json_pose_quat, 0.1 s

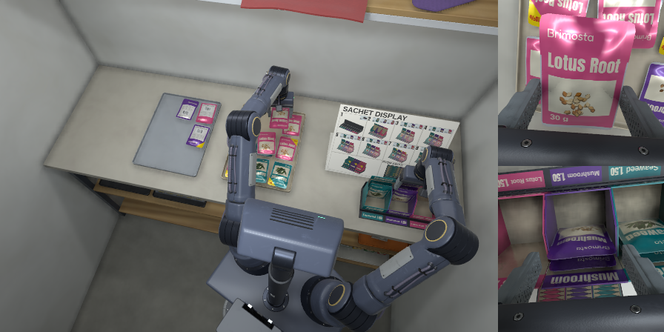R 555 -199 146, -3 -1 -100, -38 93 0, 82. L 592 382 116, -1 -8 -100, -46 89 -6, 79. Base. Camera -139 -43 1305, 34 30 -89, 57 -82 -5
{"right": {"position": [0.555, -0.199, 0.146], "rotation": [0.015, 0.191, -0.981, 0.003], "gripper": 0.082}, "left": {"position": [0.592, 0.382, 0.116], "rotation": [0.016, 0.236, -0.971, 0.035], "gripper": 0.079}, "base": [0.000, 0.000, 0.000]}

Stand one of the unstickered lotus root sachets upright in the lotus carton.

{"right": {"position": [0.549, -0.192, 0.178], "rotation": [0.014, 0.131, -0.991, -0.016], "gripper": 0.089}, "left": {"position": [0.573, 0.328, 0.133], "rotation": [0.041, 0.303, -0.950, 0.070], "gripper": 0.074}}
